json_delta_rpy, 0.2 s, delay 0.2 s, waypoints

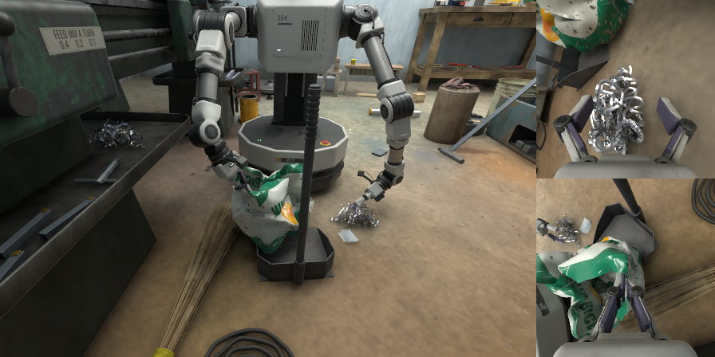R 652 -127 284, -2 50 -86, 79 -52 -32, 1. L 363 283 47, 42 -75 -51, -72 8 -69, 96. Camera 1303 -1 733, -85 -8 -52, -10 100 0

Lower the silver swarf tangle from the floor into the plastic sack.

{"right": {"position": {"x": -0.2, "y": 0.3, "z": -0.1}, "grip": 0.00}, "left": {"position": {"x": 4.6, "y": -1.0, "z": 0.2}, "rotation": {"roll": 0.1, "pitch": 0.7, "yaw": 0.0}}}
